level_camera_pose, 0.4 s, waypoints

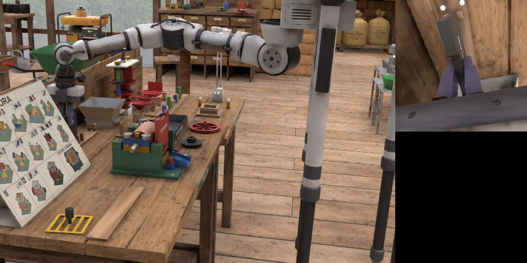R -421 495 1642, -2 100 0, 98 2 -19, 11. Base. Camera 1399, 1 30 95, 100 -2 0
R395624661498600500598502481011 B500500500

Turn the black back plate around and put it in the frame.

R395621660498600500598502481000
